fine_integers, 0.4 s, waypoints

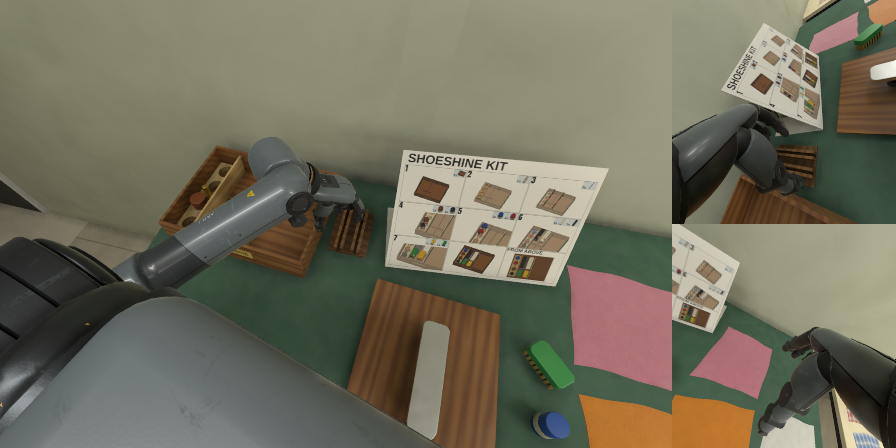R 460 -522 333, 0 0 -100, 100 0 0, 96, tips 17 -13 122, 29 106 123, 6 107 125, -18 107 121. L 457 215 182, 0 0 -100, -78 62 0, 41, tips 17 -7 124, 27 -85 125, 6 -44 75, -13 -40 67. Base. Head 29 56. Camera 113 34 746, 49 27 -83, 48 -88 0
46030,-52169,33299,-22210,-22210,21,9600,1684,-1264,12196,2906,10597,12349,560,10689,12459,-1797,10680,12108,45690,21537,18206,-13668,28261,22,4061,1689,-734,12366,2702,-8485,12494,560,-4406,7485,-1309,-4014,6670,0,0,0,4981,9781

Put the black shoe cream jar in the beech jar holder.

45963,-52169,33307,-22209,-22213,0,9600,1683,-1258,12197,2905,10593,12351,560,10686,12460,-1797,10676,12109,45686,21523,18208,-13664,28258,36,4072,1700,-742,12368,2681,-8468,12494,560,-4408,7496,-1314,-3990,6662,-6,1,-2220,4977,9781
